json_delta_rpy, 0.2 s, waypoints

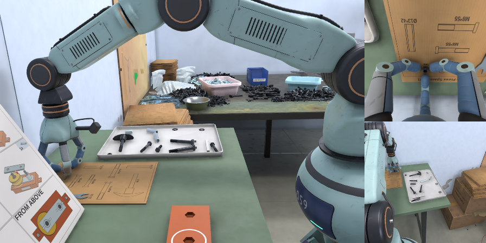R 606 -184 4, 0 1 -100, 66 75 1, 22, tips 0 -19 132, 16 9 132, -17 9 132. Base. Camera 416 561 351, -14 -94 -30, -99 16 -3

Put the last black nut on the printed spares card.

{"arm": {"position": {"x": -3.2, "y": -2.3, "z": 24.4}, "thumb": {"thumb_x": 0.0, "thumb_y": -0.2, "thumb_z": 0.1}, "index": {"index_x": 0.6, "index_y": 0.6, "index_z": -0.4}, "middle": {"middle_x": 0.3, "middle_y": -0.1, "middle_z": -0.3}}, "base": {"forward": -0.1, "left": -0.2, "turn_left": 0.0}}
